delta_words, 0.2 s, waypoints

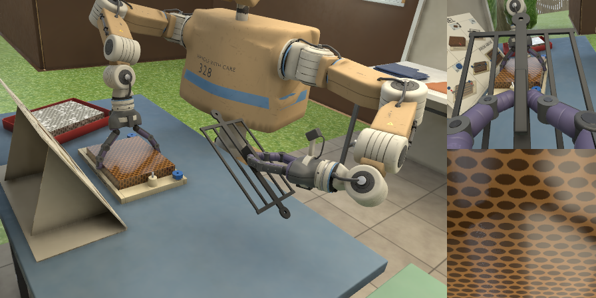R -216 543 948, 15 97 -20, 78 0 62, 126, tips 0 -91 135, 0 88 136. L 105 378 718, -79 15 60, 62 11 78, 5, tips 0 11 145, 0 -11 146. Base. Camera 570, 4 45 89, 100 -9 0

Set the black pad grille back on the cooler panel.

R right 2 down 2 near 1 tipaway 1 tipleft 1t500539513i500436510 L right 0 tipaway 0 close 5t500473485i500540472 B500500500
